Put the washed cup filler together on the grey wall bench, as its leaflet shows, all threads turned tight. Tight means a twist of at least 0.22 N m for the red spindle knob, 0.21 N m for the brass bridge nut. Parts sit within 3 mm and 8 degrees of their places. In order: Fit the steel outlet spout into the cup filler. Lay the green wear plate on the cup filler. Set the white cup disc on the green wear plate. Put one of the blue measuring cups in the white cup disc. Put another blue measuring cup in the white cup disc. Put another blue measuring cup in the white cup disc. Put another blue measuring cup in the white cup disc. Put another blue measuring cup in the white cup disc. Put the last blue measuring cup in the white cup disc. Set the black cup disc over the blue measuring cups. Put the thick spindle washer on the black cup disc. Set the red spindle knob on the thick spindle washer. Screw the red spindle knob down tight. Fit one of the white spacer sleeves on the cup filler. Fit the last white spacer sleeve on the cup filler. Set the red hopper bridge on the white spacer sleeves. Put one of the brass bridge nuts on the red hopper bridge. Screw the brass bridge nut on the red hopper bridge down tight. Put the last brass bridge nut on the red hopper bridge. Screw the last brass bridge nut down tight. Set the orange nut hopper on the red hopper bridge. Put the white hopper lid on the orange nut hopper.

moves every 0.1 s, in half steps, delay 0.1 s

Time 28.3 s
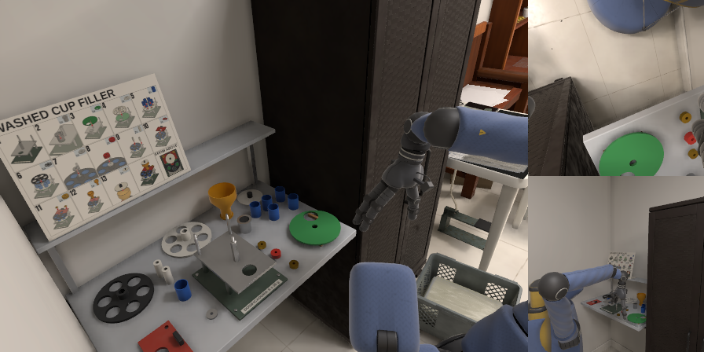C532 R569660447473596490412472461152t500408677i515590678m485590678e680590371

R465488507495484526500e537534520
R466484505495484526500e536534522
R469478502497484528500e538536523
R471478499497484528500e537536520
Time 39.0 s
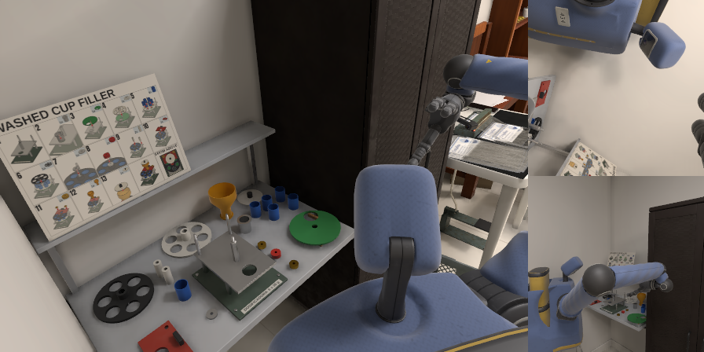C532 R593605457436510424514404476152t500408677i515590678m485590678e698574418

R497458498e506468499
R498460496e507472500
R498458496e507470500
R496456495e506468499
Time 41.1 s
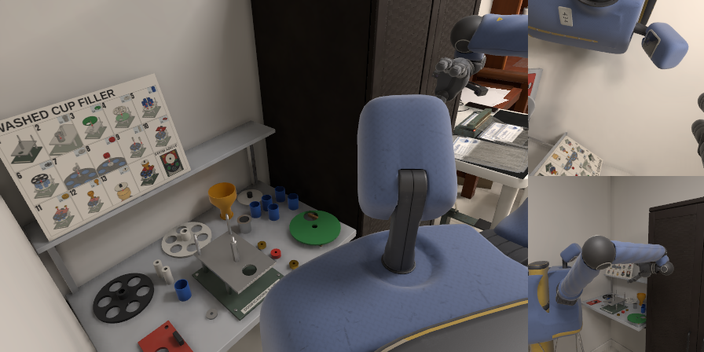C532 R593583457435510425514404475152t500408677i515590678m485590678e699552417

R505500494503500500500e510508490
R505500494503502500500
R506502492503502500500
R506502492503502500500
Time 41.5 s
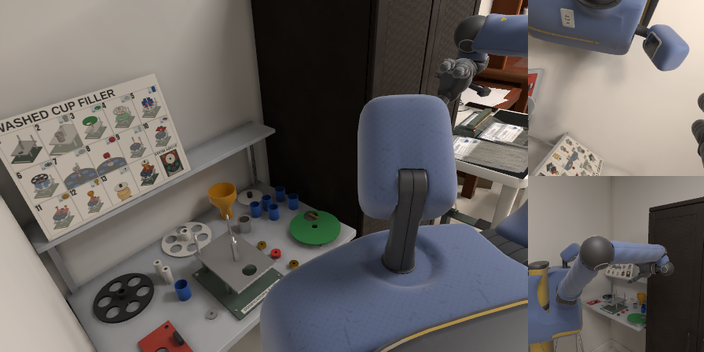C532 R595584456434511425514404474152t500408677i515590678m485590678e700553415

R508502493503502500500e515512486
R509504492503502500500e516512485
R509504492504500501500e519516484
R510504493504500501500e519518484
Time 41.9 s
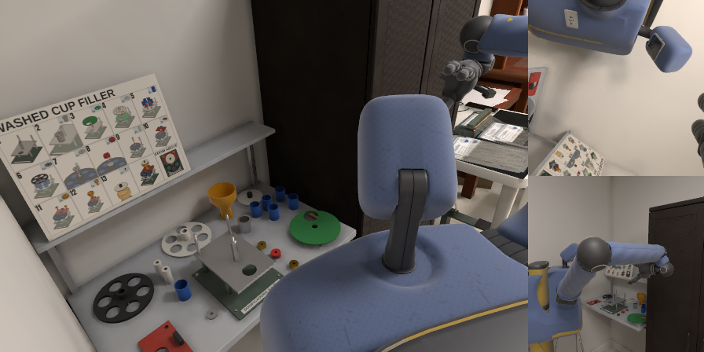C532 R598585455433513427513405471152t500408677i515590678m485590678e702554413

R512506491504502501500e519518481
R512506491e519518481
R512506491506502499500e521520481
R512508491506504499500e521520481
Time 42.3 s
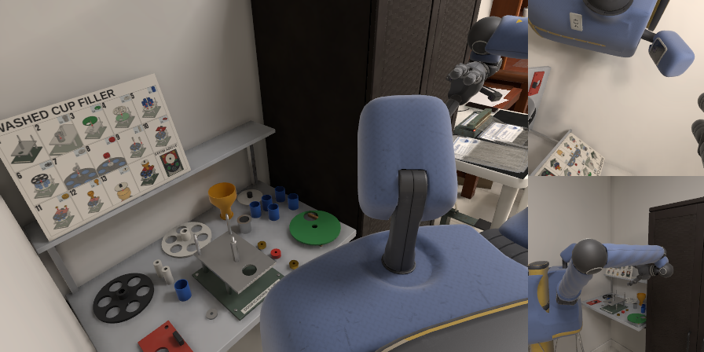C532 R601587454432514428514406469152t500408677i515590678m485590678e705556409

R513508490504504501500e523522479
R513510490504502501500e524524478
R513510490506502499500e522524477
R511510488506502499500e522524477
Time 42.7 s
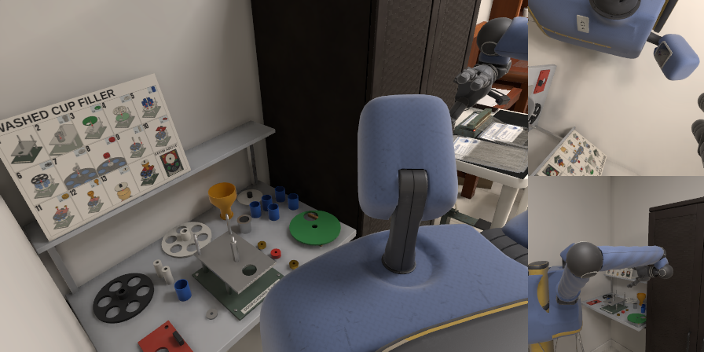C532 R605590453431517430513407465152t500408677i515590678m485590678e709559405

R512512487506502502500e522526477
R513514490506502502500e524526478
R513514490506502499500e522528477
R511514488506502499500e523528475
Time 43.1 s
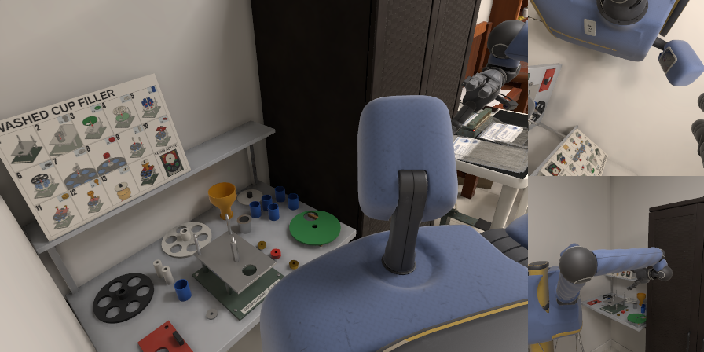C532 R609593452429519432513409461152t500408677i515590678m485590678e713563401

R511516488506502502500e521528475
R510516490506502502500
R508518489507502500500
R508518489507502500500
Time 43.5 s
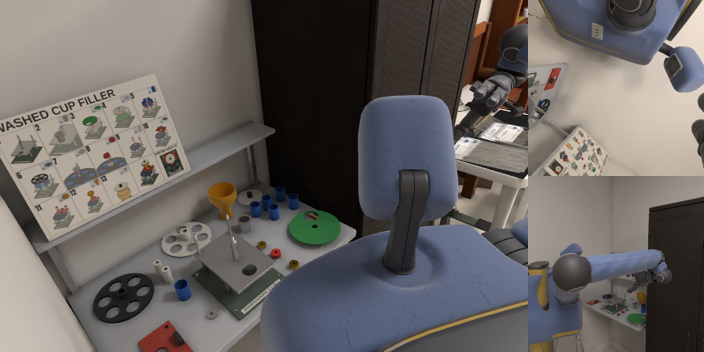C532 R613597450428521434513411457152t500408677i515590678m485590678e717570397

R506520489506502502500
R504520491506502502500
R504522491508500503500e511510476
R501522488508500503500e512512477
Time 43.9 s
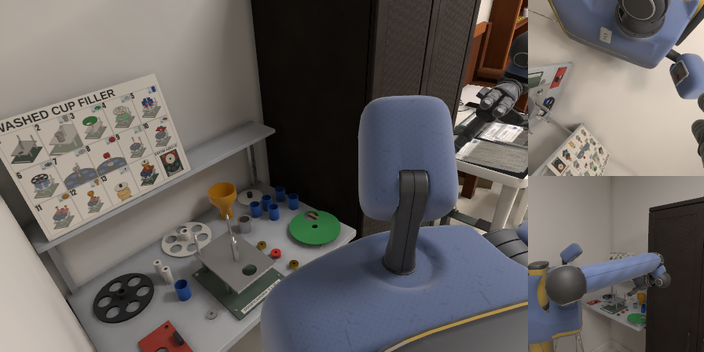C532 R616602449426523437514413452152t500408677i515590678m485590678e721578393

R500524490507502500500e510512480
R500524493507502500500e506506482
R499524492508502503500e504500481
R497522490508500503500e503496482
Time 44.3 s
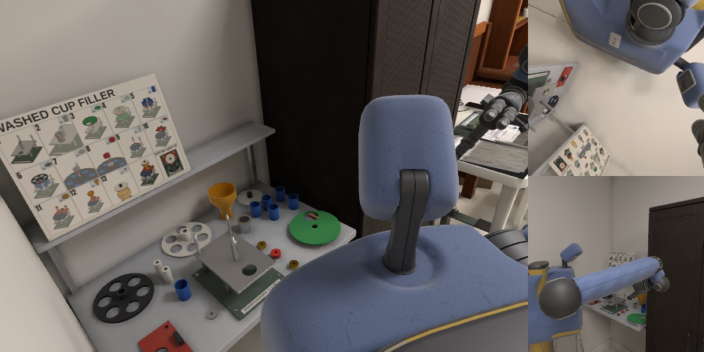C532 R618608448425525439515416448152t500408677i515590678m485590678e725587391

R496524492507500500500e503494482
R495524494507500500500e504496485
R495526494508500503500e504500485
R492526494508500503500e502502487
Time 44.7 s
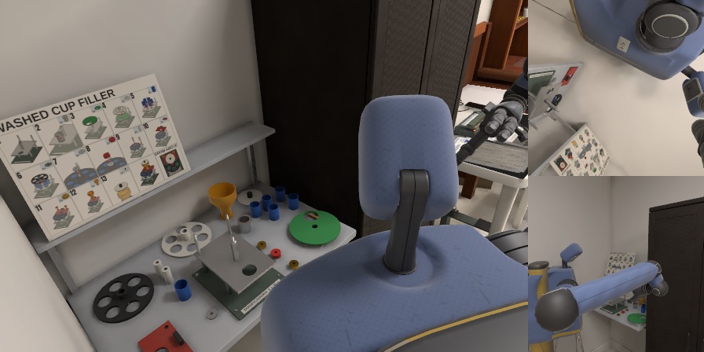C532 R618614447425527440517419443152t500408677i515590678m485590678e727595390

R491526496509500502500
R489526494509500502500
R486524495508500503500
R485524496508498503500e502504497
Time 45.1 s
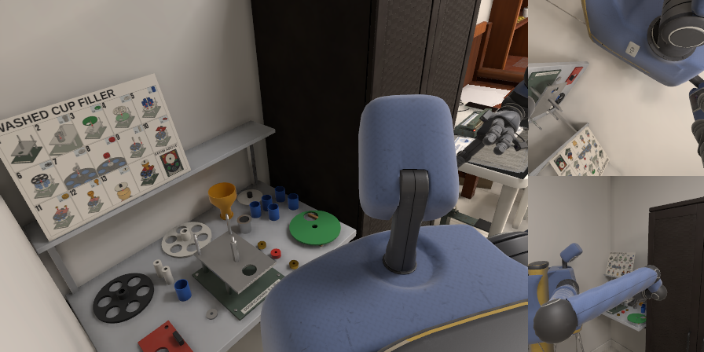C532 R617620447424528441519423439152t500408677i515590678m485590678e729604390

R484526495509498502500e501498496
R479526495507498500500e502512504
R480524497509498502500e501520508
R478524499509498502500e503522510
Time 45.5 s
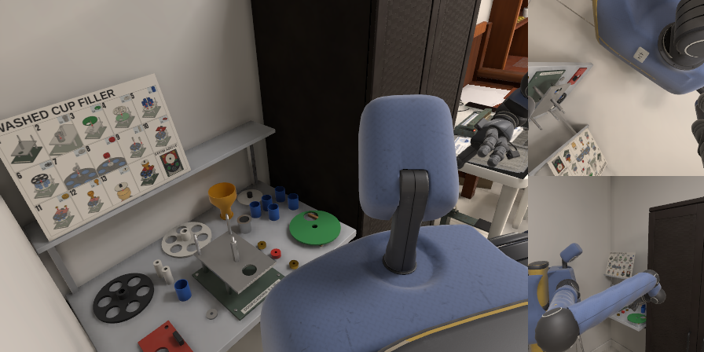C532 R614626447425530442521427435152t500408677i515590678m485590678e729608392

R476522499509498502500e500526513
R474520498509498502500e498526513
R473520500509498502500e499526514
R472520501509496502500e498526523
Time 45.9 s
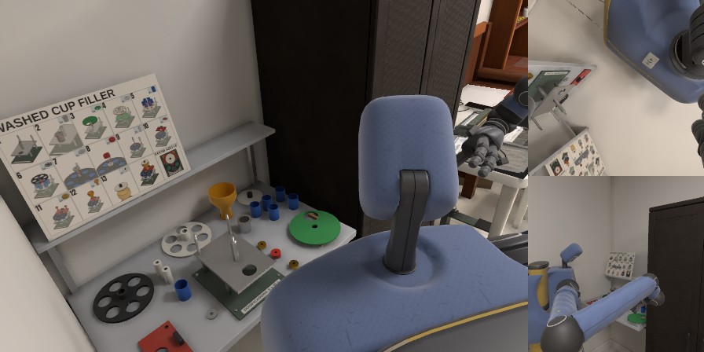C532 R610632448425533442524432431152t500408677i515590678m485590678e729615395

R470520500509496502500e495524524
R467520501509496502500e494526525
R467516501512496501500e494524525
R466518502512496501500e494524525
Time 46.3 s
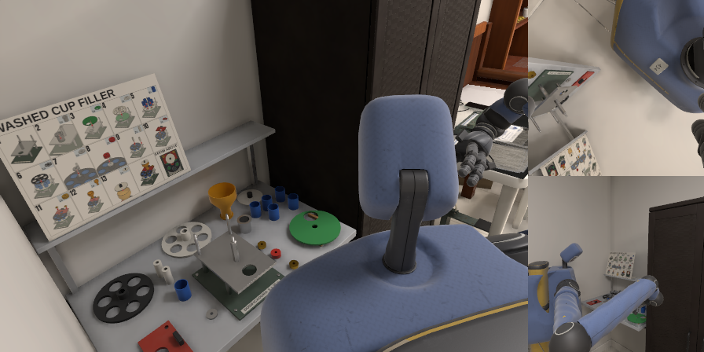C532 R604637449427536442527437427152t500408677i515590678m485590678e727621401

R466514502510496500500e492518524
R464514501510496500500e491514526
R459514502512496501500e490516530
R459512502510494500500e488512533
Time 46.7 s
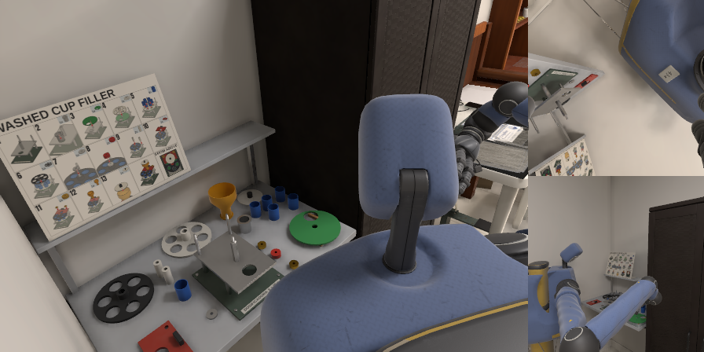C532 R597640450429540442530443424152t500408677i515590678m485590678e725625408

R460514500511494498500
R454508501514494498500
R448508503516492499500
R453510503513494500500e485502536
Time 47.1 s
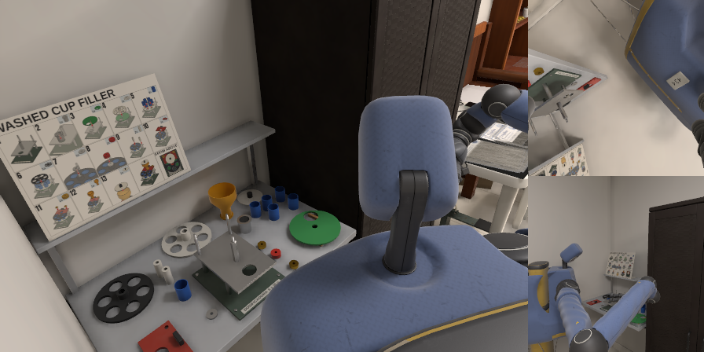C532 R589643451431544443533449421152t500408677i515590678m485590678e721627416

R462508501511496498500e487494525
R464504498511496498500e488494526
R464504498511494498500e486492529
R464504498513494500500e487494528
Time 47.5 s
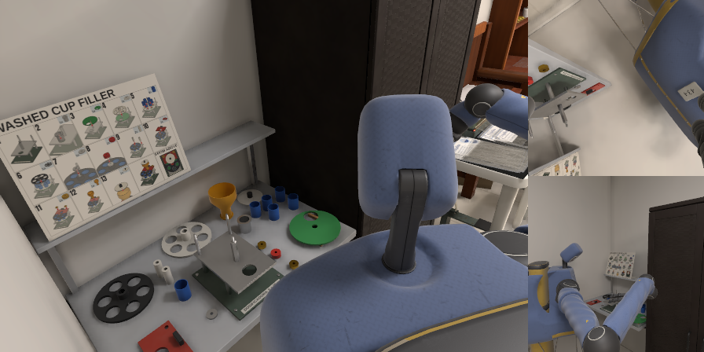C532 R581646452434550443536455418152t500408677i515590678m485590678e718626424

R463504500513496500500e487494525
R464504498511496498500e487490525
R464504498512496497500e487484525
R467502498512496497500e487486525
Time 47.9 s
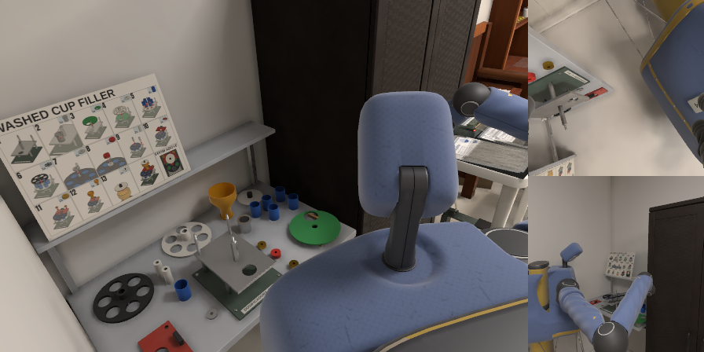C532 R573648452437555445539462416152t500408677i515590678m485590678e714624431

R467498498512494497500e483480527
R468500499512494497500e484476525
R467500498512496497500e486476522
R470498497512496497500e487476520
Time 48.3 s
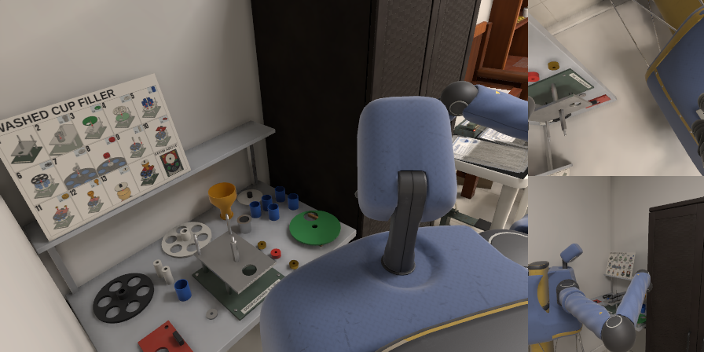C532 R566648453441561448542469415152t500408677i515590678m485590678e710619438

R472502497511496496500e487478520
R474500498511496496500e487478520
R475500497512496497500e486476515
R475500497512496497500e488472513
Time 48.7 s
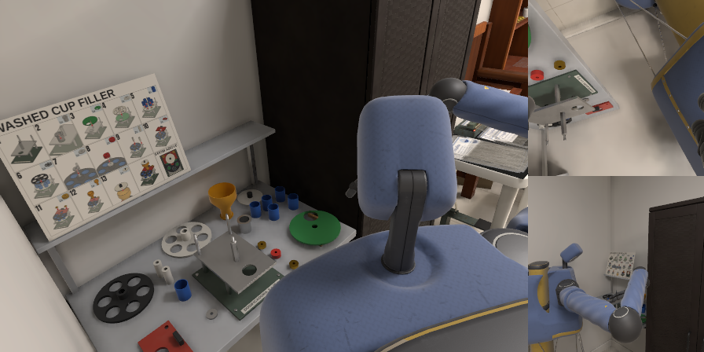C532 R561649453444567451544474414152t500408677i515590678m485590678e705613443

R477500498511498496500e488474513
R477500498511498496500e488476513
R478500499511496496500e488472513
R481500499511496496500e487470510
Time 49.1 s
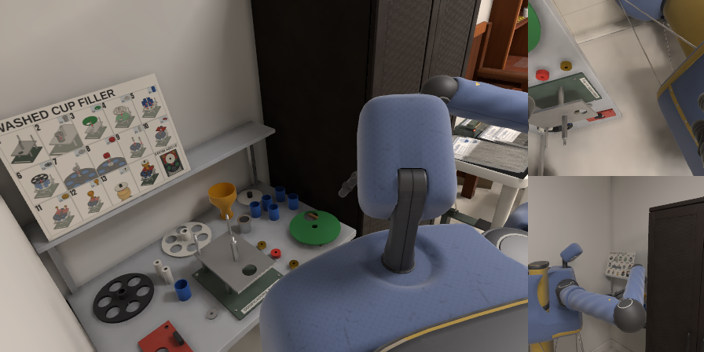C532 R556650453448573456546480413152t500408677i515590678m485590678e701607447

R481498499512498497500e488472506
R484498498512498497500e489474504
R484498498511498496500e489468504
R484500501511498496500e489468504
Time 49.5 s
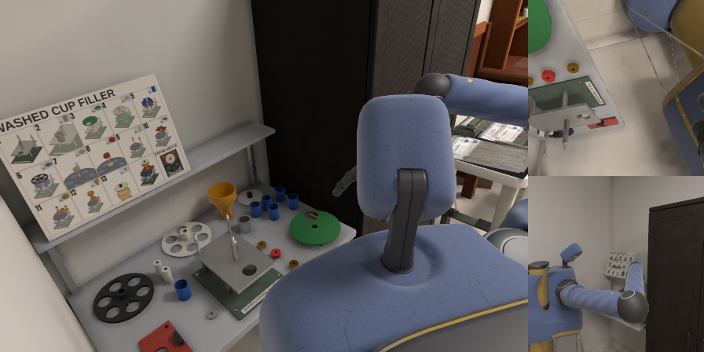C532 R553651453451578461547486413152t500408677i515590678m485590678e698599450

R486500499511498496500e489474504
R488498499511498496500e492474501
R488498499510498497500e491472498
R490498500508498496500e493472500
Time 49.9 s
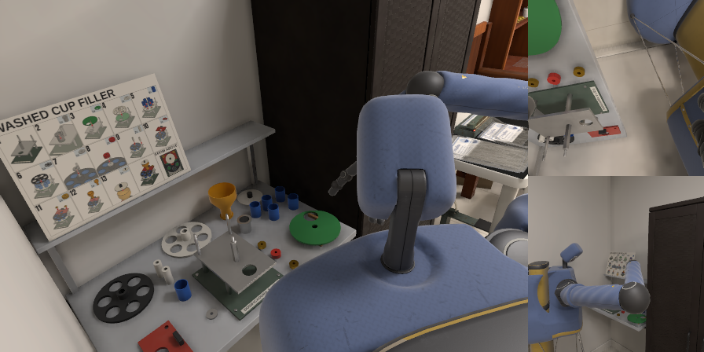C532 R550651454454582466548492413152t500408677i515590678m485590678e695592451

R492498501509500494500e493472500
R492498501511500496500
R493498500510498497500e496476495
R493498500508498496500
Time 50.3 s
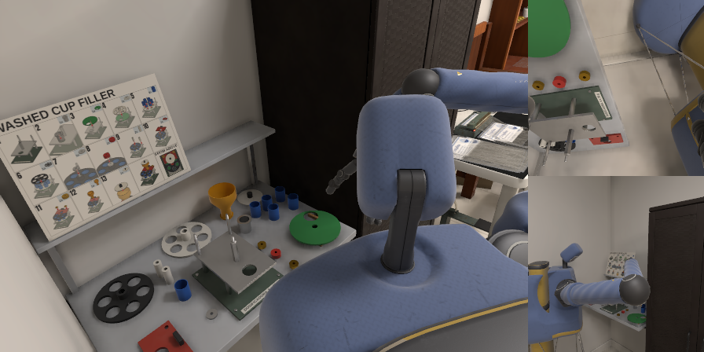C532 R548651455457586472549496413152t500408677i515590678m485590678e692586451

R493498500508500496500e494474495
R493498502508500496500
R496496502508500496500e498478493
R494498501507500498500
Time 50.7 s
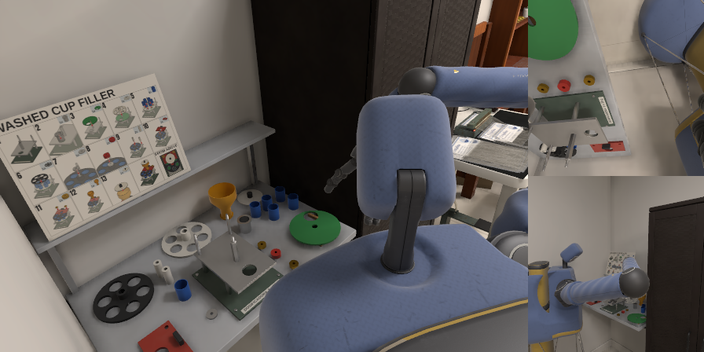C532 R547651456459588476549500413152t500408677i515590678m485590678e690580451

R496498499507498498500e498480493
R497498500507498498500
R497496500507500498500e499482492
R497498500505500496500e500482493
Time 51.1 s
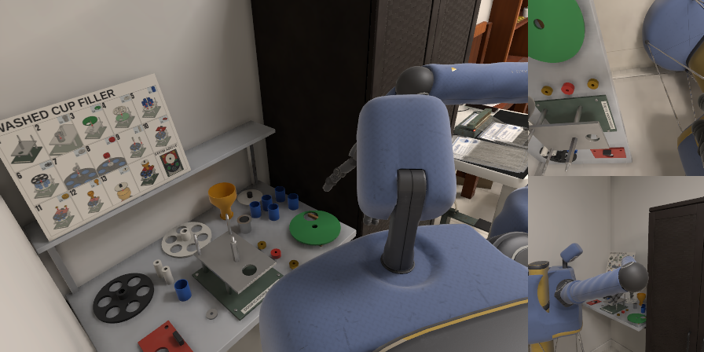C532 R547651456461590480550503414152t500408677i515590678m485590678e688575450

R497496500505500496500e496484495
R497496500505500496500e498488496
R499496502506500499500e503494492
R499498502506500499500e503494492
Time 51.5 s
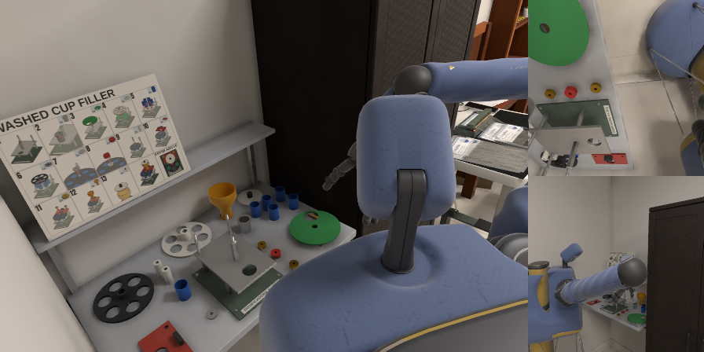C532 R547651457463591484550505414152t500408677i515590678m485590678e687571450

R498498499504500498500e502492494
R498496499e502494494
R498496499503500500500e502498494
R498498499504500498500e502498497
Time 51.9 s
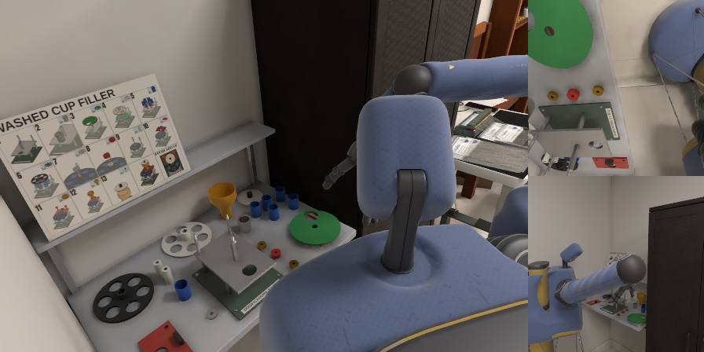C532 R547651458464592486550507414152t500408677i515590678m485590678e686569449

R498498499e502498497
Re502500497
hold
R498498499
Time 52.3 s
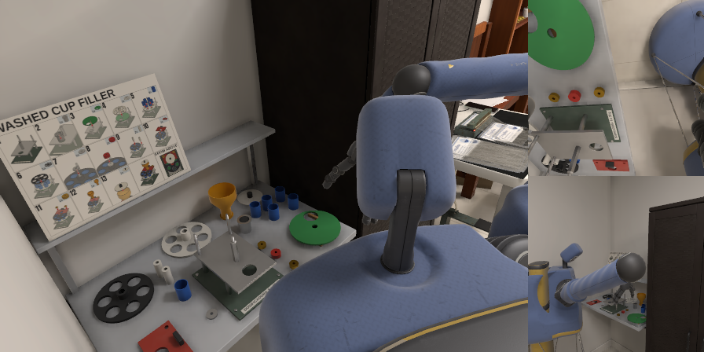C532 R547651458464593487550508414152t500408677i515590678m485590678e685567449

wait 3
Rt500498499i500502499m500502499
Rt500491495i500509495m500509495
Rt500482488i500519489m500519489
Rt500477483i500522486m500522486
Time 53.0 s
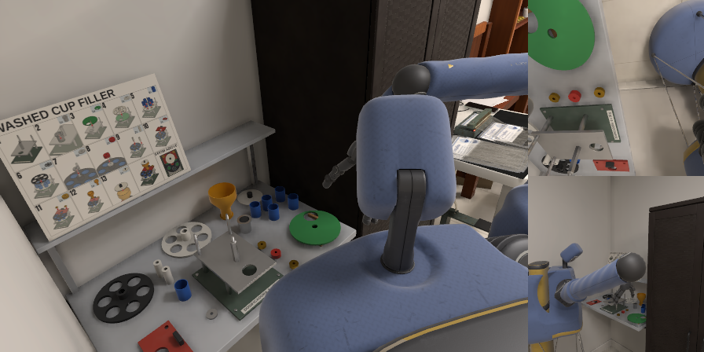C532 R547651458464593487550508414152t500403674i515595676m485595676e685567449

Rt500481484i500520486m500520486
Rt500489490
hold
hold
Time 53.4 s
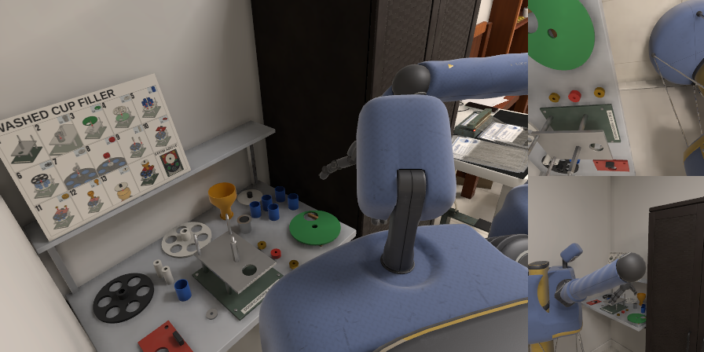C532 R547651458464593487550508414152t500382657i515617661m485617661e685567449

hold
R485488504500508493500t500509508i500491506m500491506
R468478509500516487500t500512511i500487509m500487509
R450470517500518487500t500512510i500488508m500488508
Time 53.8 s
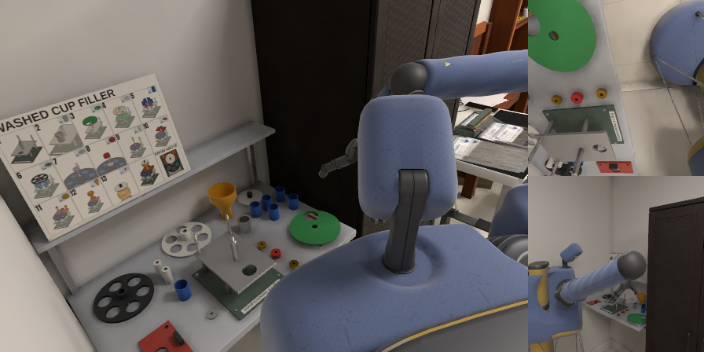C532 R544649460468594489545505411152t500387662i515611665m485611665e679562452

R434464526498518489500t500512509i500491506m500491506e421444529
R421456533498518489500t500513509i500486509m500486509e405438531
R407452538498518489500t500511507i500487508m500487508e388438534
R399450542501518488500t500511506i500487507m500487507e380440531
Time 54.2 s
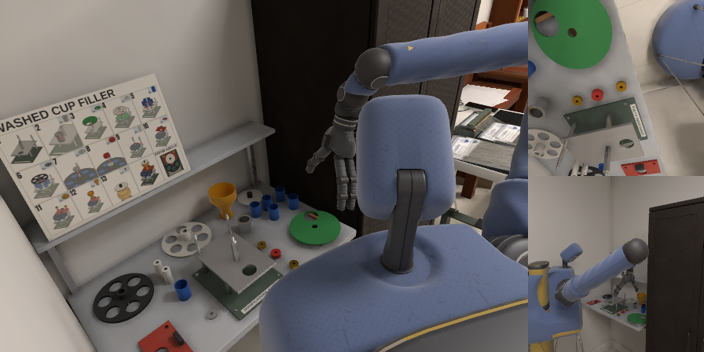C532 R527640467475596491533500406152t500402673i515597675m485597675e657548459

R399450542501518488500t500510503i500488503m500488503e379444525
R397448541500518490500t500508502i500489502m500489502e377448518
R398448544503518490500i500487501m500487501e374452511
R398448544503518490500t500502500i500488500m500488500e372456505
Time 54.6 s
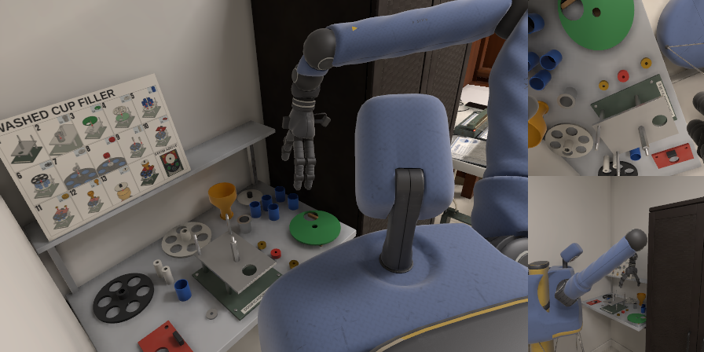C532 R505629478483598494520497402147t500413677i515582678m485582678e628536463

R397448541503518490500t500506500i500489500m500489500e371460496
R399450542503518490500t500511500i500489500m500489500e368464490
R402452542504518491500t500511500i500489500m500489500e370464481
R410456538504518491500t500509500i500489500m500489500e374452459
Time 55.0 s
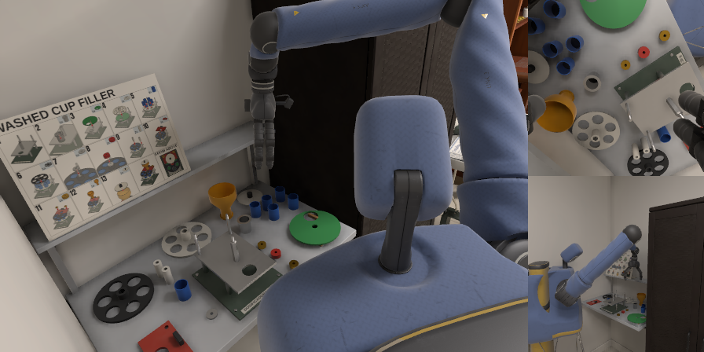C532 R483619488490599496506496400122t500423677i515567678m485567678e598527460

R419462532504518491500t500508500i500489500m500489500e380456453
R434466526506516492500t500509500i500489500m500489500
R446476522505514494500t500509500i500489500m500489500e409482465
R462488517503516492500t500510500i500489500m500489500e423480460
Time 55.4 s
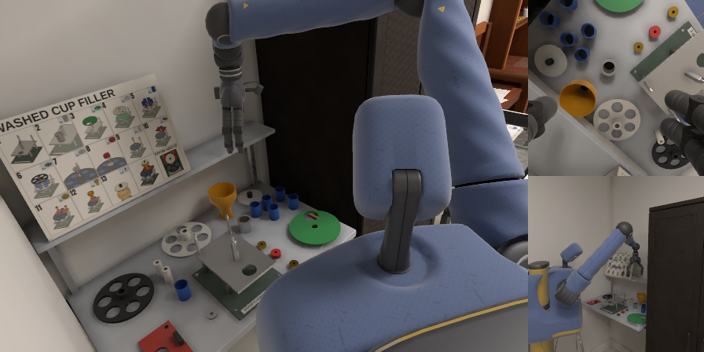C532 R468612494497600498493498400098t500433677i515554678m485554678e574519450

R476496509504516491500t500510500i500488500m500488500
R489500502t500510500i500489500m500489500
R497500498503504500500t500510500i500495500m500495500
Rt500509500i500496500m500496500
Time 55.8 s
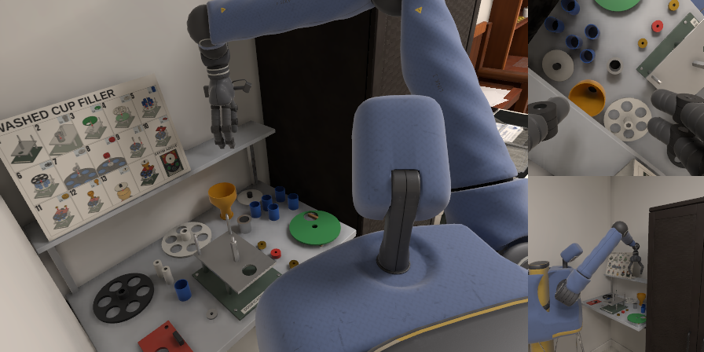C532 R465612496501600500485500401074t500446677i515542678m485542678e566517446

Rt500511500
Rt500500499
Rt500505499i500494499m500494499
Rt500504500i500499500m500499500
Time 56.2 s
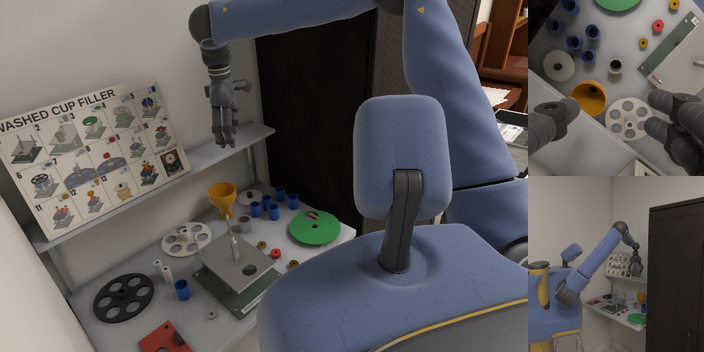C532 R465612496500600500485500401065t500452677i515539678m485539678e566517446

Rt500505500
R500504497t500501500i500501500m500501500e493510500
R498514496t500503500i500502500m500502500e493518500
R497522498i500501500m500501500e493528502
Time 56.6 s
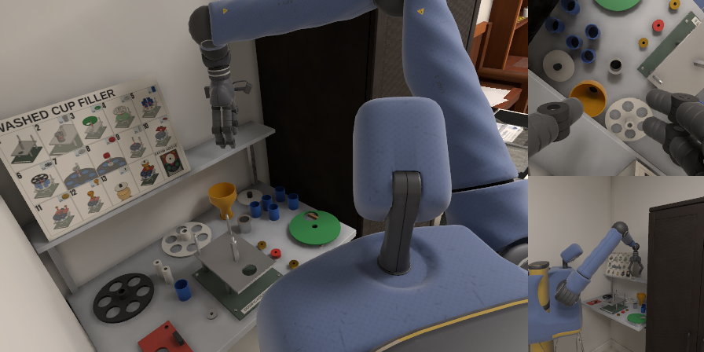C532 R465613496500600500485500401060t500457677i515539678m485539678e566519446

R498528499e495536504
R500538497t500501500e496544502
R500544497e495548504
R498548496e497550508
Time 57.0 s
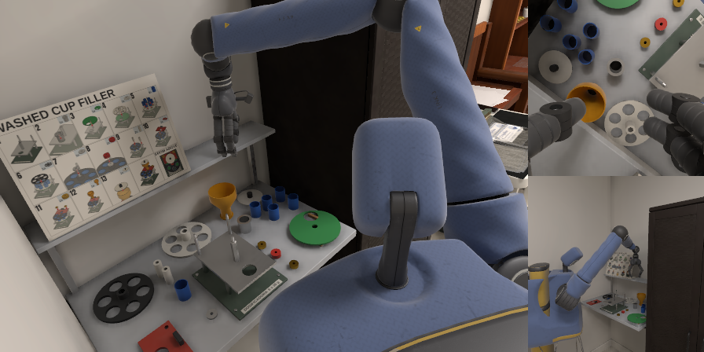C532 R465622496500600500485500401058t500459677i515539678m485539678e566527446

R498548496e496548509
R500544497e495546506
R498538499e496544502
R498540496e495546504
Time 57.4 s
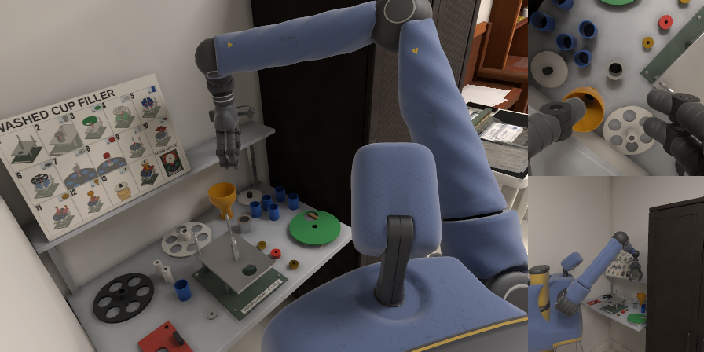C532 R465632496500600500485500401058t500459677i515539678m485539678e566537447

R498542496e496548505
R500542497e496548505
R498540499e495546504
R498538499e493544502
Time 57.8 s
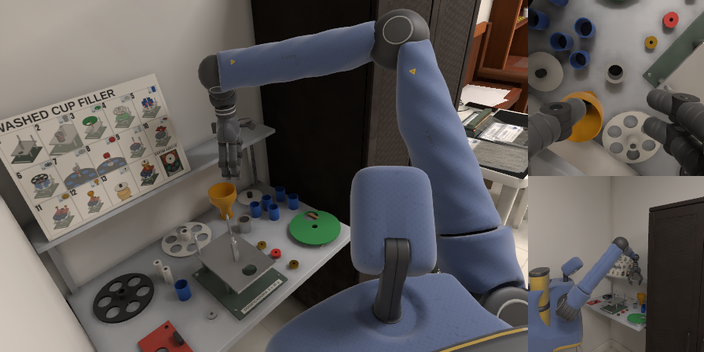C532 R465642496500600500485500401058t500459677i515539678m485539678e567546447

R498536496e494542501
R498538496e495544504
R500538497e496544505
R500538497e496544502
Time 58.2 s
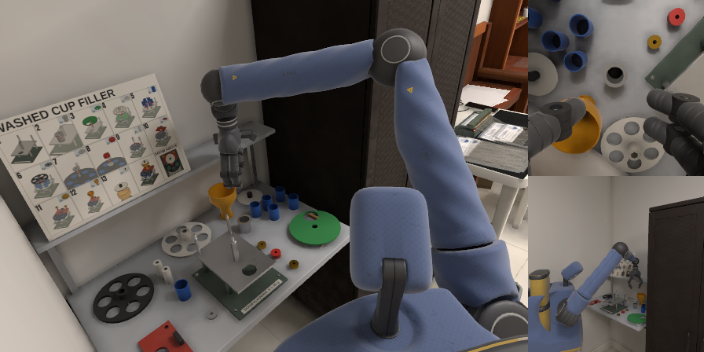C532 R465651496500600500485500401058t500459677i515539678m485539678e566555447

R500538497e496546502
R498540499e495546504
R498538499e495544504
R498538496e495544504
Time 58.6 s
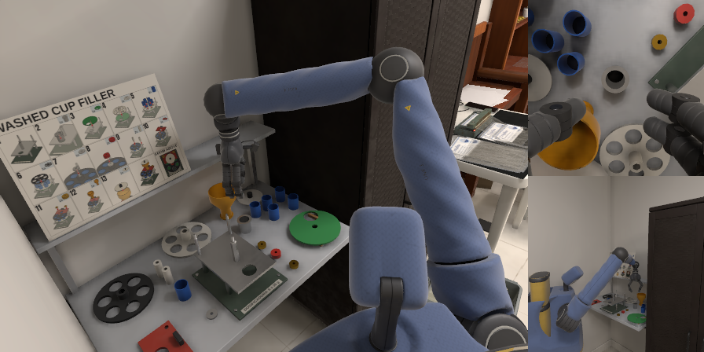C532 R465660496500600500485500401058t500459677i515539678m485539678e566565447

R498540496e496544502
R500538497e496544502
R500540497e495546504
R498540499e496546505
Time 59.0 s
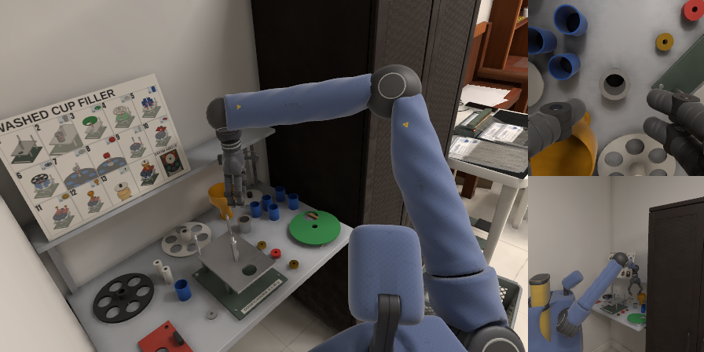C532 R465669496500600500485500401058t500459677i515539678m485539678e566574447

R498540499e495546504
R500540497e496546502
R498540496e496546502
R498540496e496546502
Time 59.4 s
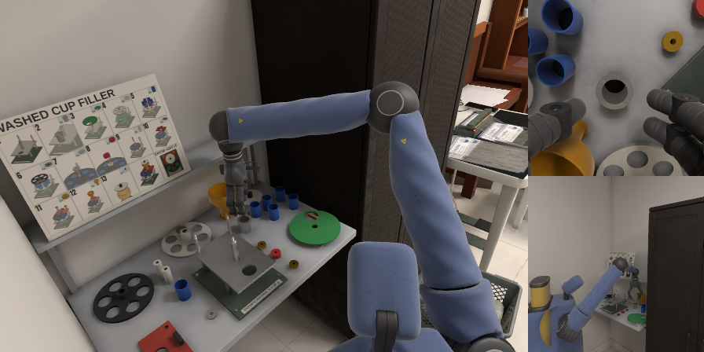C532 R465679496500600500485500401058t500459677i515539678m485539678e566583447

R498534499e494544501
R498528499e494540495
R500520497e494530498
R500512497e496518502
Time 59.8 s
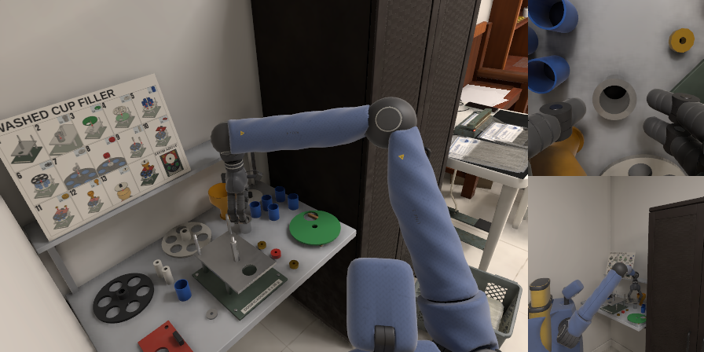C532 R465686496500600500485500401058t500459677i515539678m485539678e566591446

R500504497e496508505
hold
hold
R500516500500498500500
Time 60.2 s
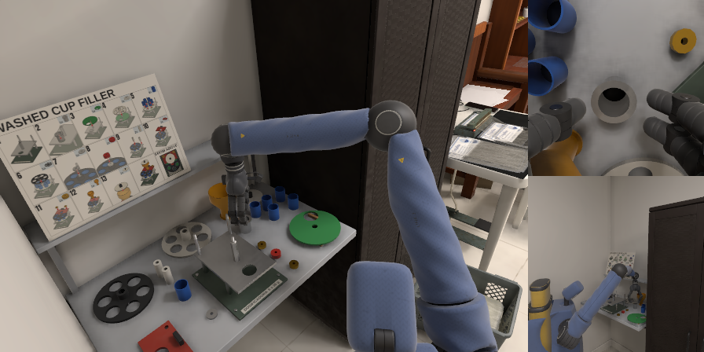C532 R465686496500600500485500401058t500459677i515539678m485539678e566592446

R500530503
R502532504
R500524500
R500512497
